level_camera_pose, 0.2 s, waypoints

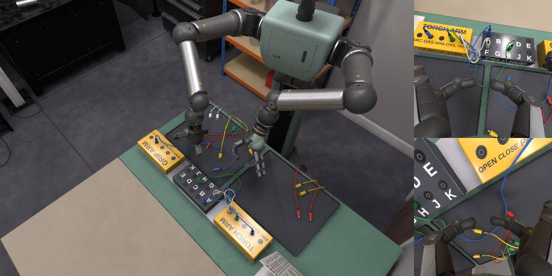R -68 1172 800, -2 100 4, -30 -4 95, 23, tips 0 -21 128, 23 103 129, 0 19 130, -23 103 129. L 124 1107 681, -45 76 -47, -73 -1 68, 23, tips 0 21 129, 23 -102 129, 0 -19 131, -23 -103 129. Base. Camera 1271, -1 81 59, 100 1 0
R483793450498600504470496595023t500500500i500500500m500500500r500500500 L531777420455576453427499568023t500500500i500500500m500500500r500500500 B500500500

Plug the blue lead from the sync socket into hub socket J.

R477792454498600504470495595023 L527780422458582460412475541023r500500501
